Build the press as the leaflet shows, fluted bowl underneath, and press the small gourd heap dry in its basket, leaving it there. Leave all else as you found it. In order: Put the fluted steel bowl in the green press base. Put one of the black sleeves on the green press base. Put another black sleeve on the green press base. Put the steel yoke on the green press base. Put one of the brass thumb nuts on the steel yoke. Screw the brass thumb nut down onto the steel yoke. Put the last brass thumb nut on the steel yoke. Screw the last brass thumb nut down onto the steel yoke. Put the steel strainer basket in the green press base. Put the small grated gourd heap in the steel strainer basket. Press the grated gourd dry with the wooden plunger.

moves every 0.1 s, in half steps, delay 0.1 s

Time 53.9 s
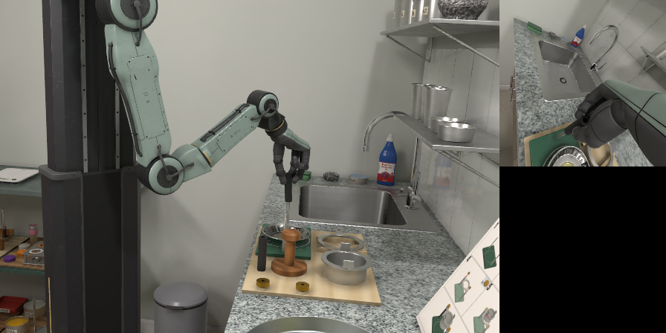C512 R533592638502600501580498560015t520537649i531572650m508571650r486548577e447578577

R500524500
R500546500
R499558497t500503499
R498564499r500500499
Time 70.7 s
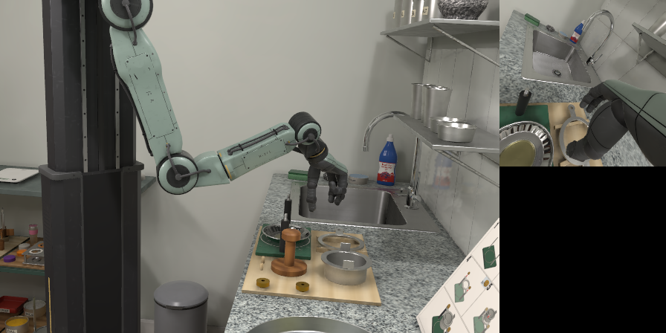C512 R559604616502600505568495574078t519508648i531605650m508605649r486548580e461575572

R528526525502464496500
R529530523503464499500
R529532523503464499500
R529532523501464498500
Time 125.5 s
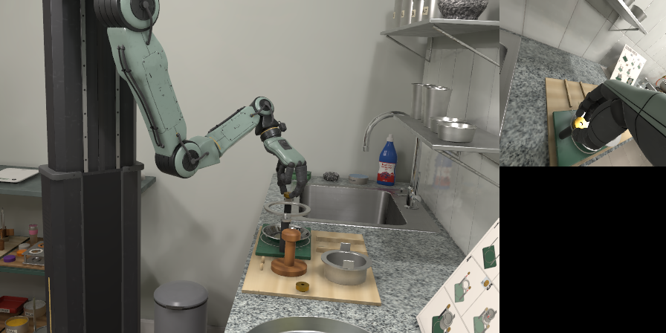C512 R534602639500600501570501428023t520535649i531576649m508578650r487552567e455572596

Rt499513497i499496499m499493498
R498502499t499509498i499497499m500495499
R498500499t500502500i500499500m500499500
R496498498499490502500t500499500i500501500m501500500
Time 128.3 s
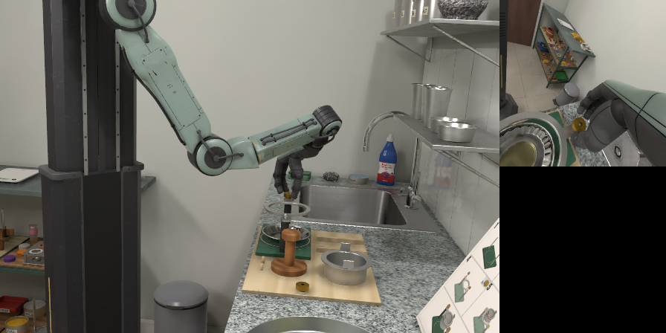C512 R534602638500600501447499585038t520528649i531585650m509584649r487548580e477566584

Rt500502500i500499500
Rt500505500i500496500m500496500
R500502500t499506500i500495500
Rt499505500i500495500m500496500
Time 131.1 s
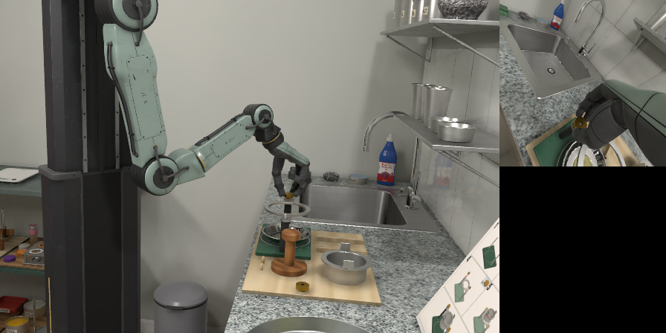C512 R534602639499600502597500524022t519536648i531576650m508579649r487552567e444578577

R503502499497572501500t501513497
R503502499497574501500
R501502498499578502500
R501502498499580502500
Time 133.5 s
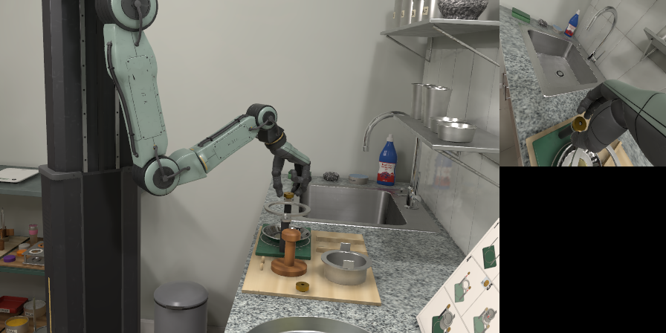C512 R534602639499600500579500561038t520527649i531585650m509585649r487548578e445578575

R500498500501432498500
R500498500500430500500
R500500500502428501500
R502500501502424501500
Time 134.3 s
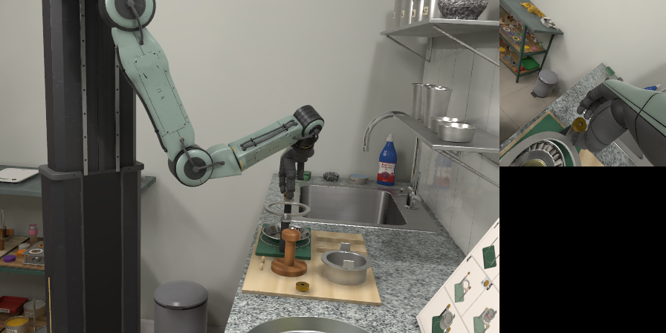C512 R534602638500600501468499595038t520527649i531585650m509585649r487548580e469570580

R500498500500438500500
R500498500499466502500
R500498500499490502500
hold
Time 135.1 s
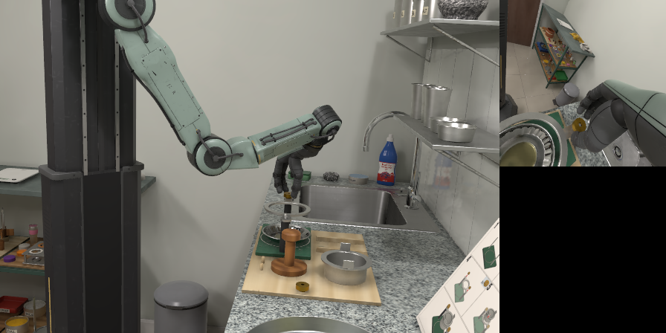C512 R534602638499600501448499586035t520529649i531583650m509583649r487548580e477566584

Rt500505500i500495500m500496500
Rt500501500i500495500m500496500
Rt500499500m500496501
Rt500504499i499499500m499500500
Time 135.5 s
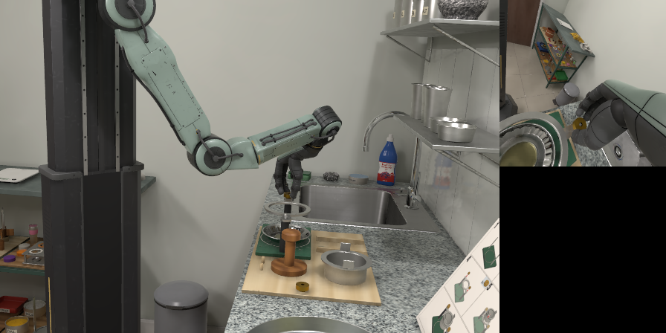C512 R534602638499600501448499586027t520532649i531577650m509579650r487548580e477566584

Rt501513497i499497498m499497498r500500497
Rt502520495i499493498m499494497r500500496
Rm500493497
Rt501521494i499491498m500492497r500500497
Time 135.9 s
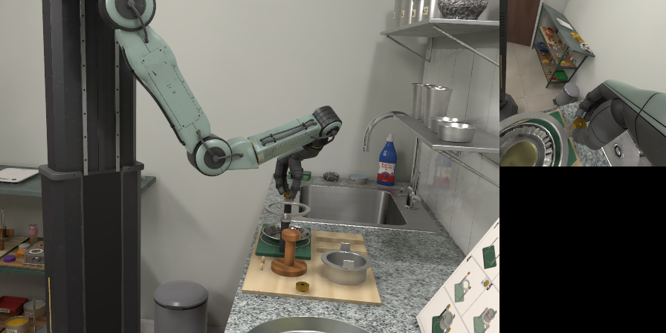C512 R534602638499600501448499586023t520535648i531576649m508578649r487549576e477566584

Rt501520494r500500497
R499502502i498491497m500491497r500500497
Rt501518495i498492498r500500497
R499502502500506500500t501517496i499493498m500492498r500501497
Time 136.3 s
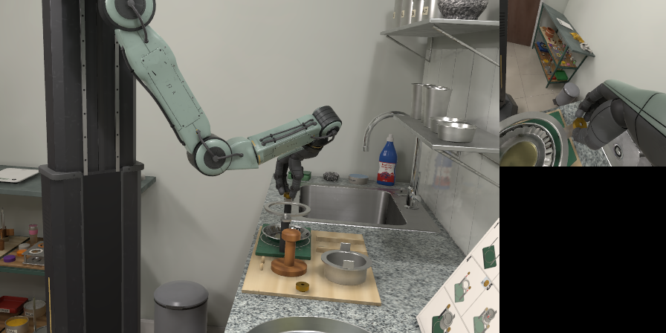C512 R534602638499600501448499586022t520535648i531575649m508578649r487549573e477566584

R499504502500530500500t501516496i499494498m500493498r500501497
R499504502500554500500t501515496m500494498r500501497
R499502502500574500500t501513497i499496499m500495499
R501502503500584500500t501512497i499497499r500501498
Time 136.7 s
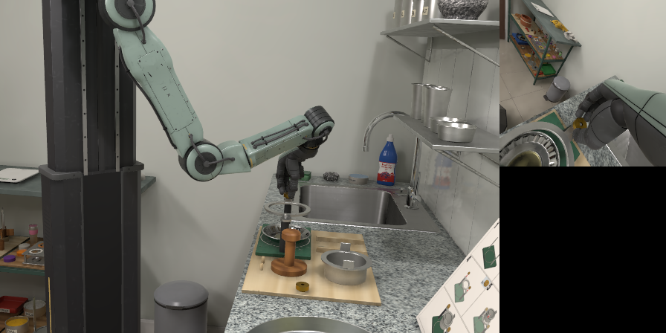C512 R534602638499600501482499598023t518535649i531575649m508578649r487550569e468571580

R501504503500586500500t502511497r500502499
R502504501500582500500t503510498
R502502501500580500500m499495498r500501499
R500502500500576500500t506509498
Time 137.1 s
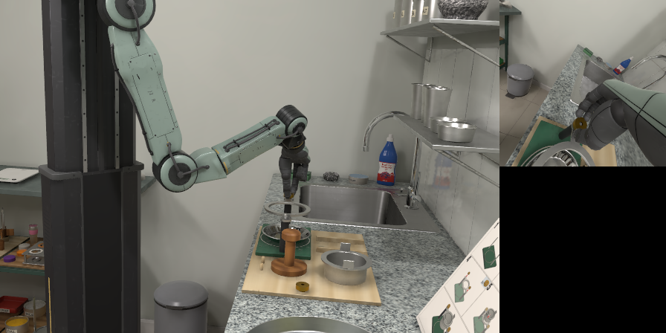C512 R534603639499600501543500590023t516535648i531575649m508578650r487552568e453577576

R500502500500572500500
R500502500500570500500t508509498
R500502500498570499500t508511498i499496499m500494498
R503502499498568499500m500492497
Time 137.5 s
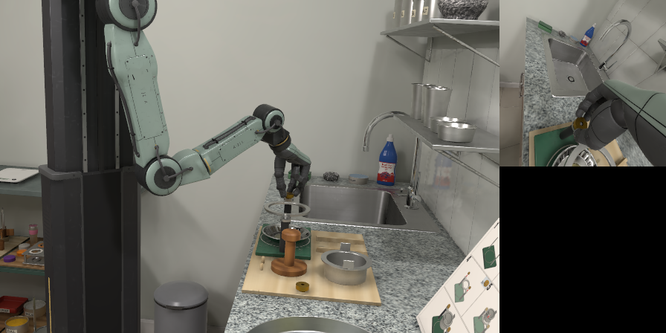C512 R533603639499600501583501556022t520536648i531574649m508580650r487552567e445578575

R504502497498570499500t503512497i499496499m500490496
R503502495500572500500
R502502496498570499500m499492497
R502502496497572501500t504512497
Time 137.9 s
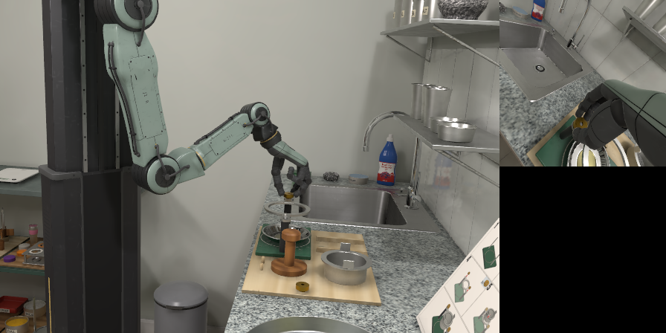C512 R534603639499600502600501507022t519536648i531574649m509580650r487552567e444578579

R500502496497576501500
R500502496497580501500
R501502498497580501500
R501502498499574502500t508512498m500493498
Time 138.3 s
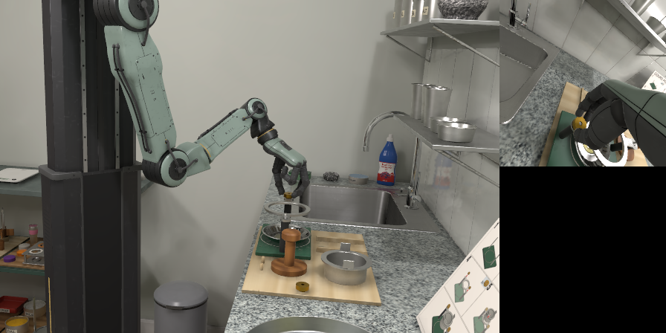C512 R534602639500600501587501451023t516535648i532576650m508578649r487552567e451575590

R501502498499560502500
R501502498497532501500
Rt506511497m500495498
Rt507510498i498496499m500496499
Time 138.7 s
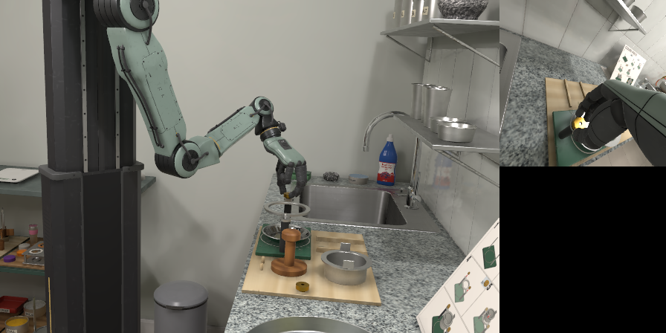C512 R534602639500600501570500429022t518535649i531576650m508577649r487552567e455572596

Rt506509498m500497499
Rt504506498i499498499m500498499
Rt501501500i500499500m500499500
Rt499500500i501500500m500501500
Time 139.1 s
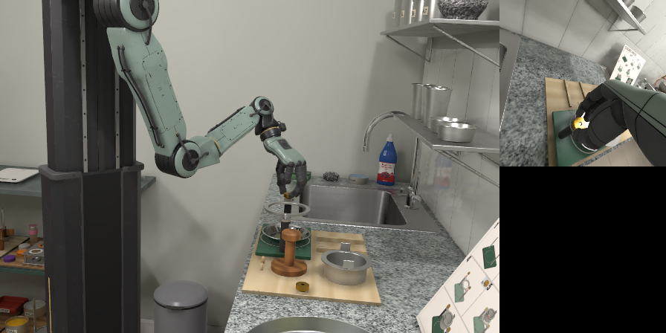C512 R534602639500600501570500429024t519534649i531576650m508578649r487552567e455572596

Rt500499500
Ri500501500m500501500
Rt501499500m500501500
Rt501497500i500504500m500504500
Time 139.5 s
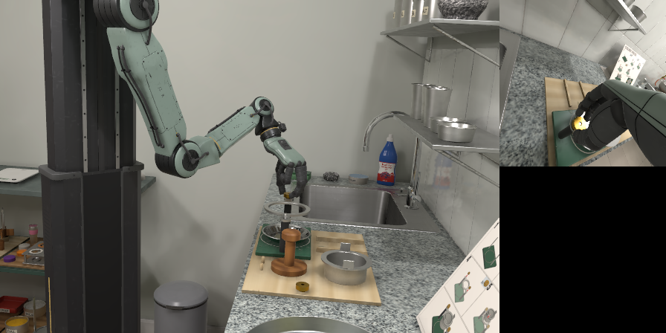C512 R534603639500600500570500429027t518532649i531578650m508579649r487552567e455572596

Rt501492500i499509500m500508500r500498504
Rt501491500i499510500m500509500r500498506
Rt500495500i499506500m500505500r500499506
Rr500499507
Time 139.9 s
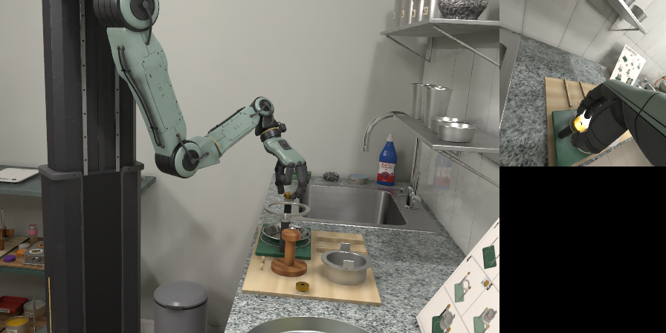C512 R534603639500600501570500429044t519524649i531587650m508588649r487550572e455572596

Rr500499506
R500494500r500499505
R500474500500496500500
R505458498500488500500
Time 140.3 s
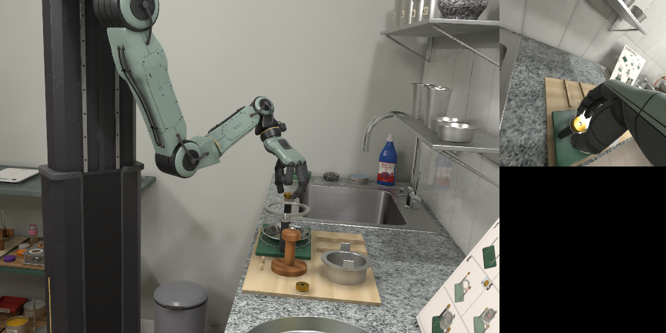C512 R534600639500600501571501430044t519524649i530587650m508588649r487549579e456572596

R511460496499478497500r500500501
R513468496499470497500
R516474495497466496500
R518474496498464495500
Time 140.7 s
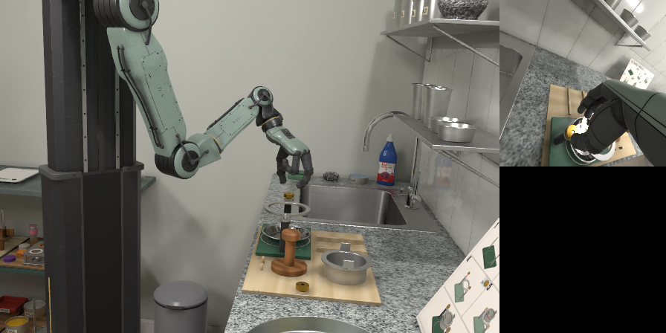C512 R537593638502600499584498446044t519524649i530587650m508588649r487549580e455572594

R518474496498464495500
R518474491498464495500
R515476488498464495500
R518476482498464495500
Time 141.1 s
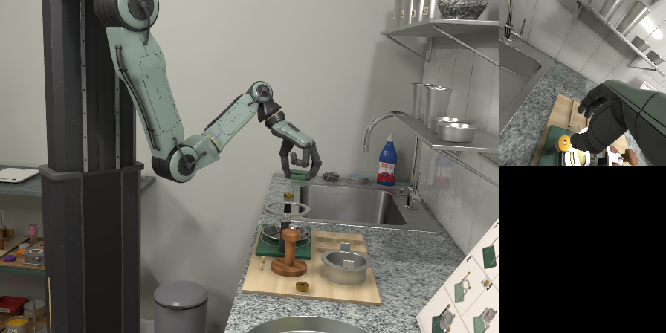C512 R541587636505600499596494472044t519524649i530587650m508588649r487549580e454574589

R517474475498464495500
R515476470501468494500
R513482469501474494500
R512486463500478496500
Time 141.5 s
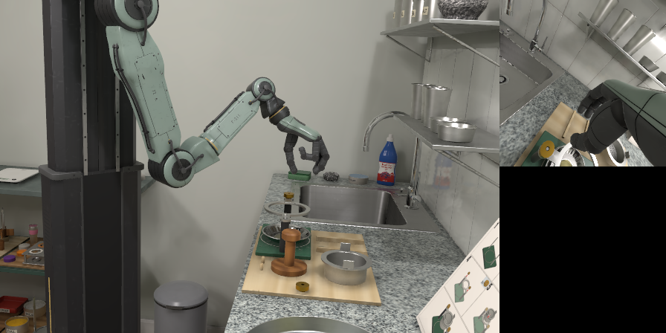C512 R545582630510600500599490497044t519524649i530587650m508588649r487549580e452576583

R514486451501476494500
R514488440501474494500
R512494441501478494500
R510500445500480496500
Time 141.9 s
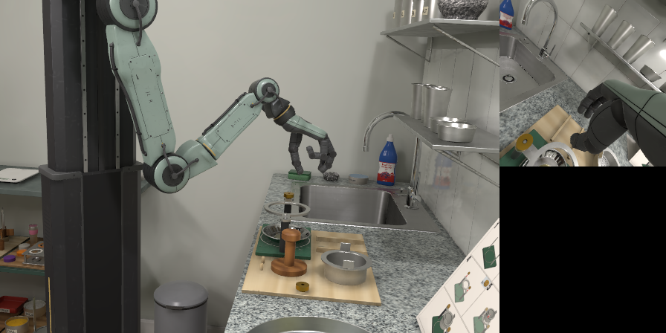C512 R548580618514599503598486515044t519524649i530587650m508588649r487549580e449578576

R509506442500480496500
R509512437502480496500
R510516431501480498500
R506520429498482499500
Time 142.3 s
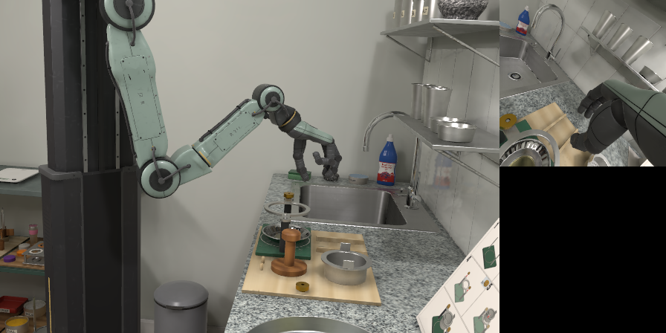C512 R550582605515599506594484530044t519524649i530587650m508588649r487549580e446579570

R504522439500486500500
R503524445500488500500
R501532436499484502500
R499538426499482502500
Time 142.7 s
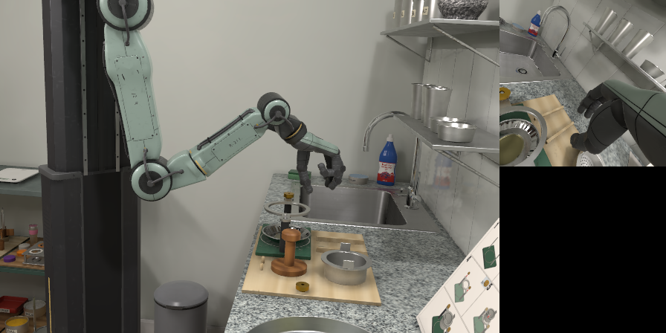C512 R551588591514599507590484541044t519524649i530587650m508588649r487549580e443579566

R497532434499486502500
R496530446497490501500
R495534444496490503500
R492542436496488504500
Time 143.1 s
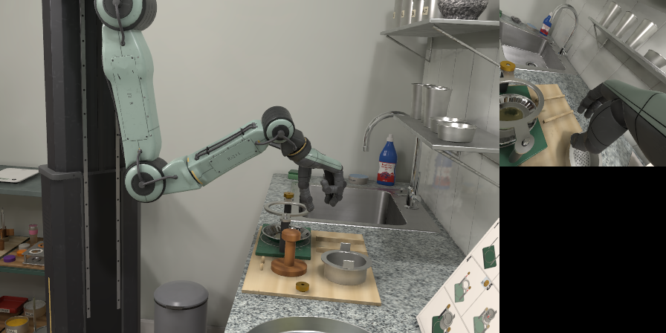C512 R550595577513599508585485550044t519524649i530587650m508588649r487549580e442579563

R488546429496486504500
R488544431497486505500
R489536445497490505500
R488534452496492504500
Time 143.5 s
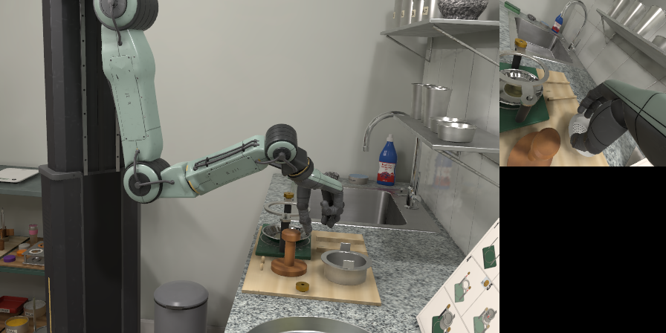C512 R547604563509599507580489559044t519524649i530587650m508588649r487549580e443579561

R480542441495490506500
R473552428494486508500
R471558420492486507500
R470556422492486507500
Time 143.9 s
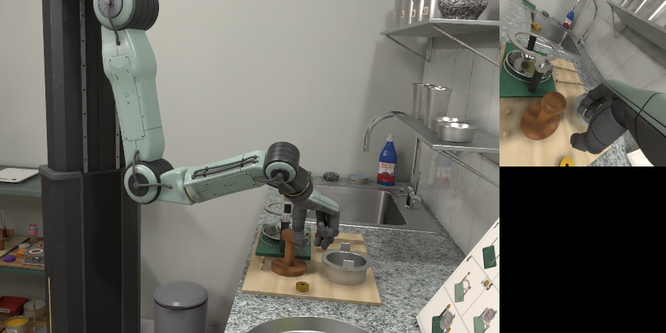C512 R541616548504600503574495567044t519524649i530587650m508588649r487549580e444579557

R474544436495488506500
R481530457496492504500
R489516481
hold
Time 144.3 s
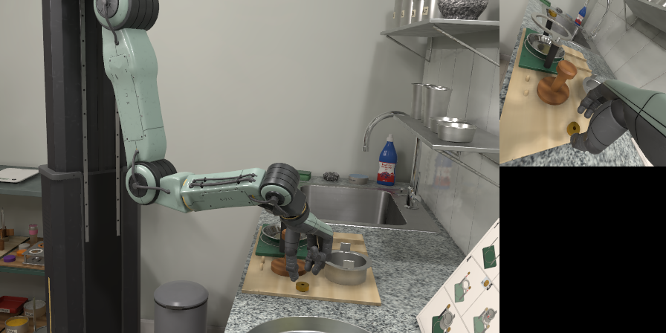C512 R537623537500600501570499571044t519524649i530587650m508588649r487549580e446578555

hold
R503514499497500501500
R503528499
R502532501
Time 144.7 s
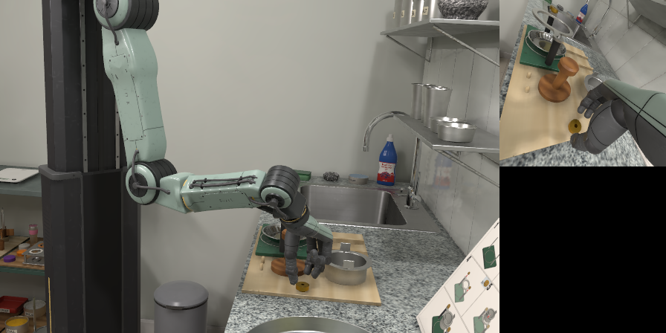C512 R537626537500600500570500571044t519524649i530587650m508588649r487549580e446578555

R502530501
R500518500
hold
hold
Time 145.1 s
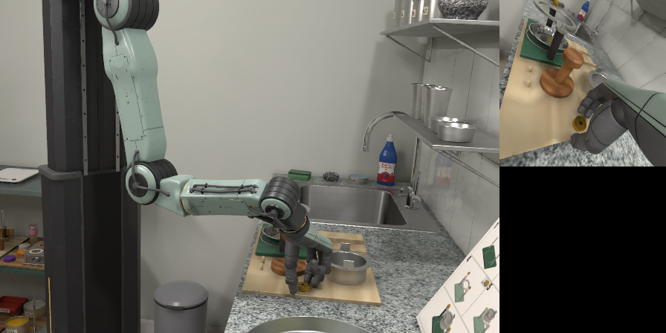C512 R537630537500600500570501571044t519524649i530587650m508588649r487549580e446578555

Rt500502500i500498500m500499500
Rt500506500i500495500m500496500
Rt500509500i500492500m500492500
Rt500505500i500495500m500490500
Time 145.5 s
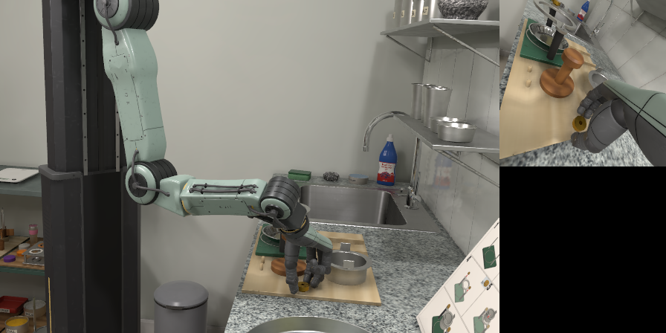C512 R537630537500600500570501571035t519529649i530583650m508584649r487549580e446578555

Rt500504500i500495500m500496500
Rt500501500i500499500
Rt501507498i500496499m500499499r500500499
Rt502516496i499493498m500494498r500500496
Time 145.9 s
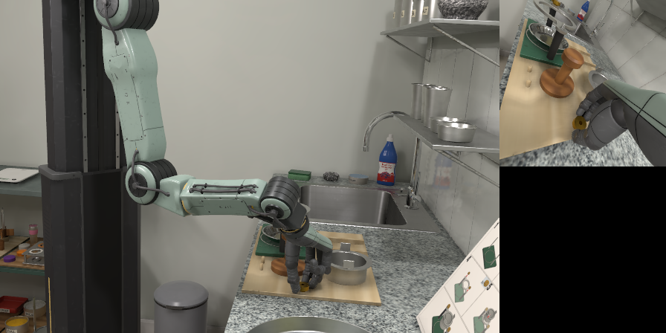C512 R537630537500600500570501571027t519533649i531579650m508579649r487549580e446578555

R500496500t501514496
R504470502500498500500t501512497i499493498r500500496
R512440504500496500500t501513497i499492498m499494498r500500497
R530420506500486500500r500500497
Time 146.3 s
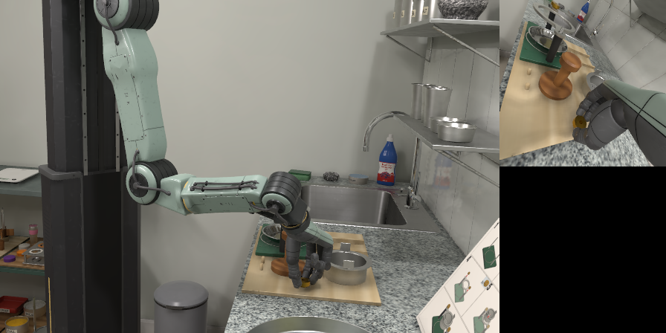C512 R538623538500600499569500572023t520536648i531579650m508578649r487549575e447578554

R550412512500478500500t501515496i499491498m499493498r500500497
R560410519500474500500t501516495r500501497
R557414529501472503500t501517495i499489497m500492497r500501497
R546426550501470503500t501516496m500493498r500501497
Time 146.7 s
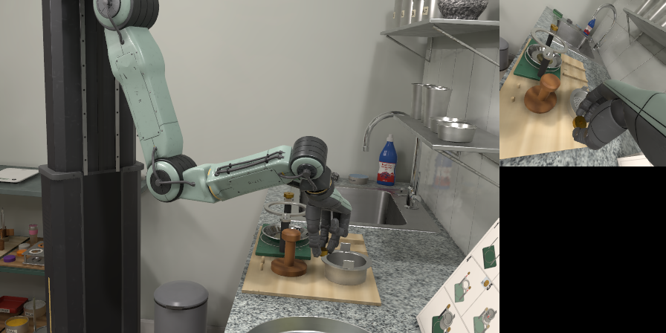C512 R550604542500600499554501584022t520536648i531578650m507577649r487550571e464573548

R535440573500468500500t501514497i499491498r500501497
R520464595501470498500t501513497m500494498
R507484606503472499500t501512497i499493498r499501498
R495496607502474501500t501510497i499494498m500496498r499501499
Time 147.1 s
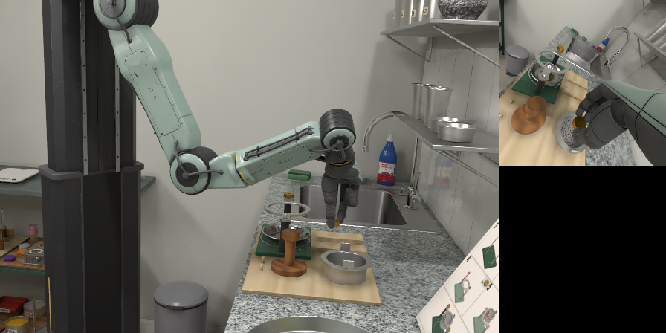C512 R555595562500600499533501594023t519535649i531577650m508577649r487551568e473569553

R486500605502476501500t501508498i499495499m500497499
R463504596502476501500t501508498i499496499r500501500
R440506584503478499500
R417508559503482499500i499495499
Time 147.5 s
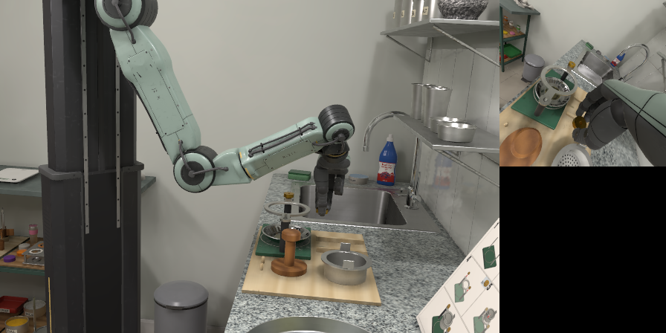C512 R548596583500600499515501599024t519535648i531578650m508577649r486552567e469572561

R406510536502486501500
R416510520502490501500
R437508509502494501500
R466506501
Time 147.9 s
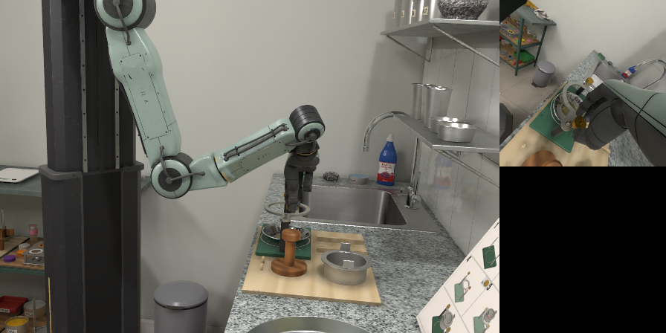C512 R530598589501600500507500600024t519535648i531578650m508577649r486552567e455577563

R489502499t500507498m500497499
R500500500499500502500
hold
hold
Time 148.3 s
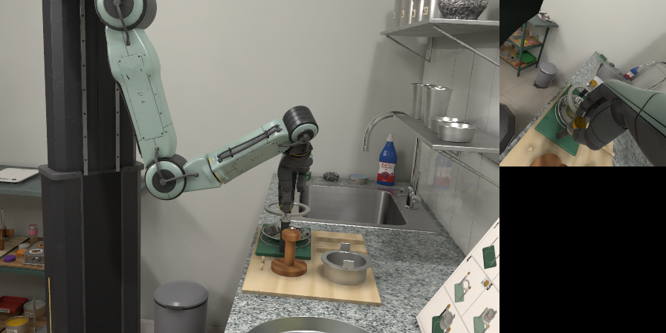C512 R529598589500600499507501600024t519534648i531578650m508577649r486552567e454577563

R500504500504500500500t501509498
R501508498t501510498i499494498m500496499
R501512498504500500500
R500514500
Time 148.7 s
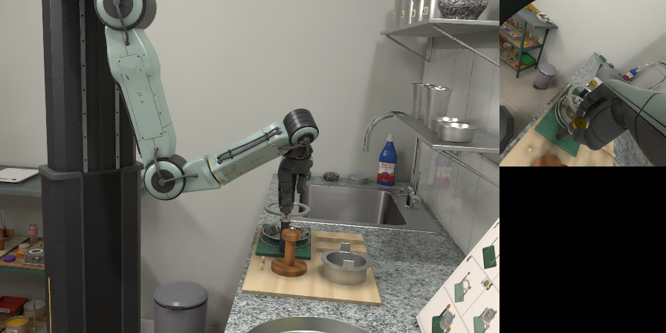C512 R529600589500600502507498600024t519534648i531577650m508577649r486552567e454577563

R500514500
R499510502
R499506502
hold
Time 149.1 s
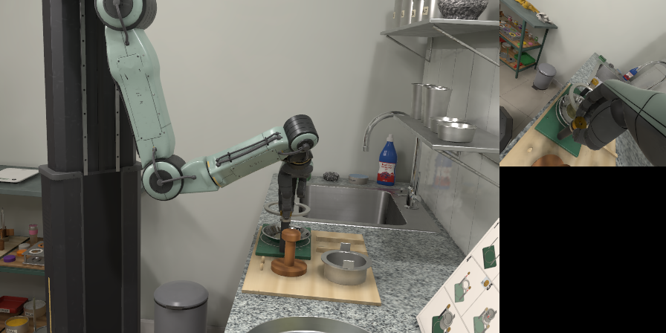C512 R529602589500600502507498600023t519534649i531577650m508577649r486552567e453577563

hold
Rt501509498i499496499
hold
Rt502512497i499494499m500496498
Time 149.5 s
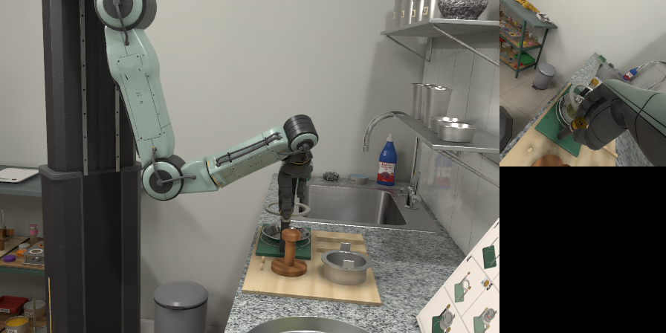C512 R529602589500600502507498600024t519534649i530577650m508576649r486552567e453577563

Rt502513497m500495498
R499502502500510500500
R499502502500536500500
R499502502499560502500
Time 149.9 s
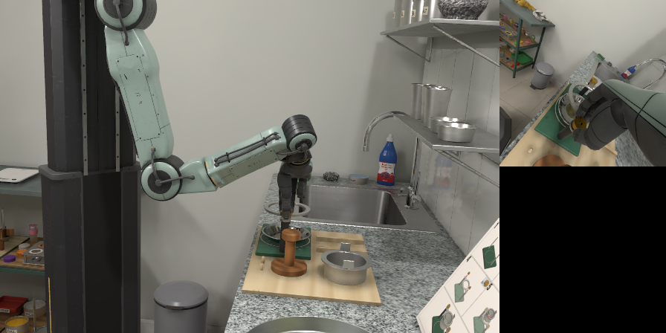C512 R529602589500600502519498598023t519534649i530577650m508576649r486552567e449578563

R497502501499576502500t501512497m500496498
R498502499500584500500
R498502499500582500500t502511498m500496499
R498502499500576500500
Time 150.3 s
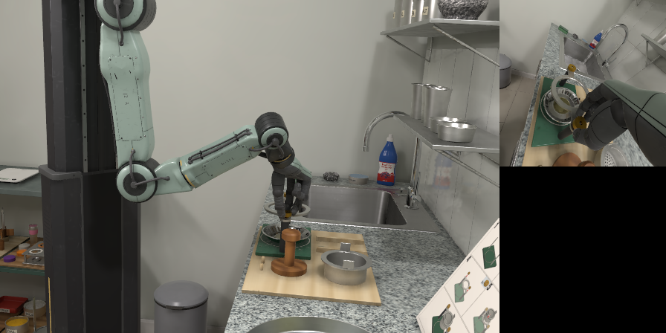C512 R529602589500600502571499571023t518534648i530577650m508577649r486552567e433580565

R500500500500572500500
R500502500500568500500
R498502499500566500500t502510498i499495499
R498502499500564500500t502509498m500497499
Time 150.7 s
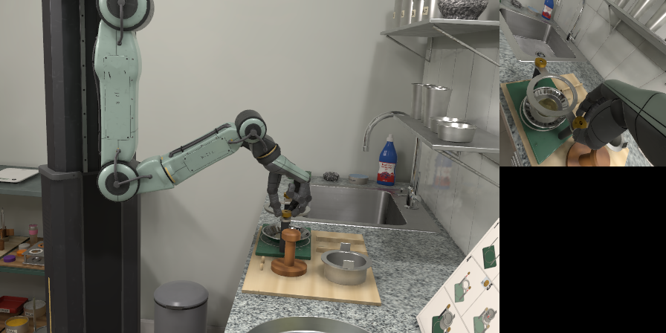C512 R529602589500600503597499526023t519535649i531577650m508577649r486552567e423580564

R500502500499562502500t502508498i499496498
R500502500499564502500t502507499
R498502499499564502500t502506499m500497499
R498500499499566502500t501508498i499495499
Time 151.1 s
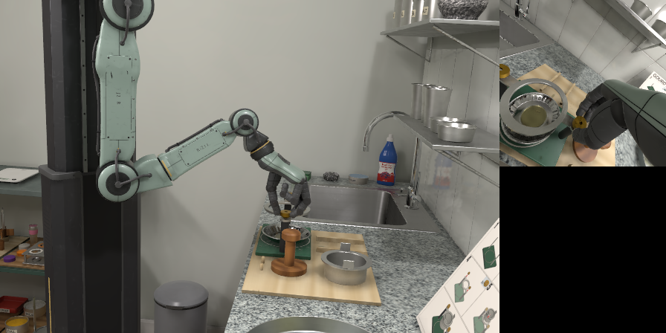C512 R529602589500600503598501478024t520534649i530578650m508577649r486552567e424580564

R499502502499570502500t501511497i499493498m500496498
R499502502499574502500t500511497
R500500500499572502500m500495498
R500500500499568502500t501513496i499492498m500494498
